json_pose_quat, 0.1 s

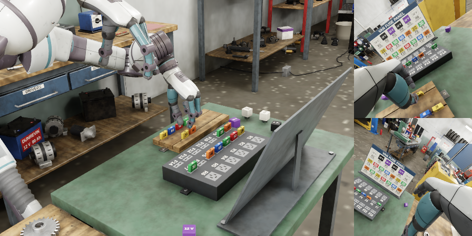R 651 69 365, 0 0 -100, 100 0 0, 119, tips 21 -14 152, 30 130 154, 6 130 155. L 573 386 77, 1 1 -100, -100 3 -1, 7, tips 21 -39 153, 24 -77 155, 8 -55 91. Base. Camera 1252 -545 620, -55 72 -42, 81 59 -5
{"right": {"position": [0.651, 0.069, 0.365], "rotation": [0.001, -0.707, -0.707, 0.000], "gripper": 0.119, "thumb": [0.021, -0.014, 0.152], "index": [0.030, 0.130, 0.154], "middle": [0.006, 0.130, 0.155]}, "left": {"position": [0.573, 0.386, 0.077], "rotation": [0.004, -0.695, 0.719, 0.001], "gripper": 0.007, "thumb": [0.021, -0.039, 0.153], "index": [0.024, -0.077, 0.155], "middle": [0.008, -0.055, 0.091]}, "base": [0.000, 0.000, 0.000]}

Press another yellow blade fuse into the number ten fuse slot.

{"right": {"position": [0.652, 0.069, 0.365], "rotation": [0.001, -0.707, -0.707, 0.001]}, "left": {"position": [0.571, 0.386, 0.056], "rotation": [0.000, -0.693, 0.721, 0.003], "middle": [0.008, -0.055, 0.092]}}
